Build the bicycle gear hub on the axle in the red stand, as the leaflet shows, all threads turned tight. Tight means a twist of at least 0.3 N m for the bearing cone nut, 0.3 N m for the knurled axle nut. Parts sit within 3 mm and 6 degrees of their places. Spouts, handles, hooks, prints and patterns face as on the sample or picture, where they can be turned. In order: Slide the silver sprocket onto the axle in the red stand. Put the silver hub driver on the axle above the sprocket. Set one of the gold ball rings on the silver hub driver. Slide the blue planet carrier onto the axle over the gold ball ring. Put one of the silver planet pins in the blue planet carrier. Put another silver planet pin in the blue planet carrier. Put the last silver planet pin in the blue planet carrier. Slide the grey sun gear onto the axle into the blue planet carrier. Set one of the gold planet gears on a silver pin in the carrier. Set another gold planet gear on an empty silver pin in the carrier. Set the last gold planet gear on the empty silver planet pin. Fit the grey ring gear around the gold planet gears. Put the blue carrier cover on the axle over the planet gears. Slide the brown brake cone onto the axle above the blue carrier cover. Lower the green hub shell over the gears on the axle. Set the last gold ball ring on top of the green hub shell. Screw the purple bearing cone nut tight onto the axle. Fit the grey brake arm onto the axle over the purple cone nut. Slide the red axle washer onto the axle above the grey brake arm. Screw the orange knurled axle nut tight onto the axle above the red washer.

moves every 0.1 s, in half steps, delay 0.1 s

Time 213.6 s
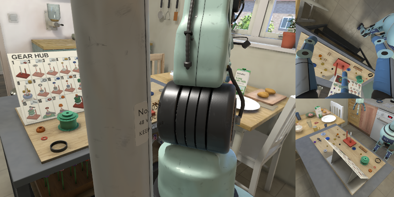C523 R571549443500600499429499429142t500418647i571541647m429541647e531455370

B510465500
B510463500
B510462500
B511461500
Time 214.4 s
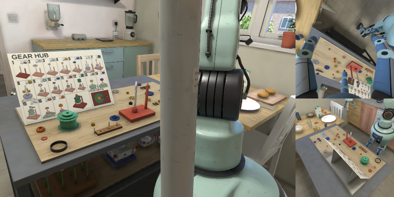C523 R588549473500600499429499429142t500418647i571541647m429541647e548455400

B511460500
B511460500
B511462500
B511462500
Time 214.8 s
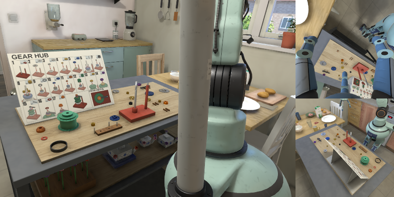C523 R597549489500600499429499429142t500418647i571541647m429541647e557455416

B511462500
B510463500
B510464500
B509466500
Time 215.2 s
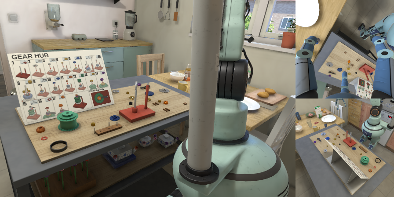C523 R605549504500600499429499429142t500418647i571541647m429541647e565455431

B509467500
B509469500
B508471500
B508472500
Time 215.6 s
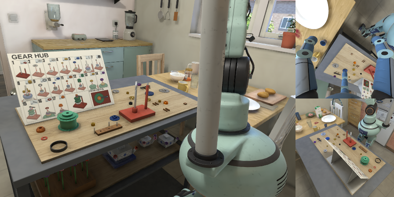C523 R612549516500600499429499429142t500418647i571541647m429541647e572455444

B507474500
B507477500
B506479500
B505481500
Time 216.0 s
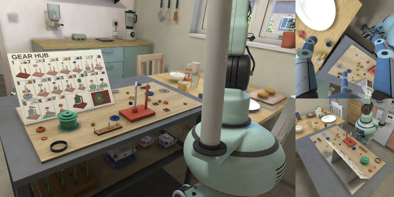C523 R618549526500600499429499429142t500418647i571541647m429541647e578455454

B504483500
B504485500
B504488500
B503491500
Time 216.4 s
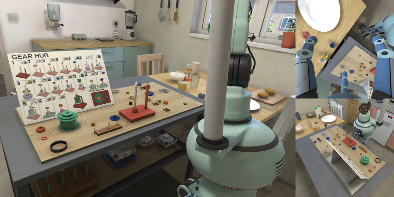C523 R622549533500600499429499429142t500418647i571541647m429541647e582455461

B502493500
hold
B500498500
hold
